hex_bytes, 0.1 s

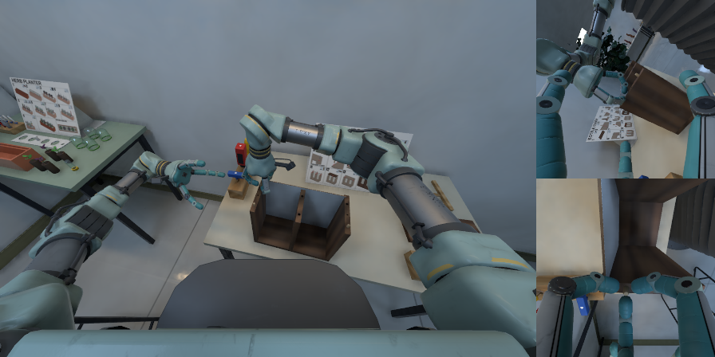R -21 482 384, 1 100 0, -68 0 -74, 18, tips 0 -18 132, 14 8 132, -15 9 132. L -194 447 374, 94 0 -33, -29 50 -81, 142, tips 0 82 146, 71 -41 146, -71 -41 147. Base. Head 0 49. Camera 729, 0 76 66, 100 0 0

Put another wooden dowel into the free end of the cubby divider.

80E7FC7657FF8047F2DDC800800800800800800800800800800800800800800800000800800800800800800800800800800800800800800
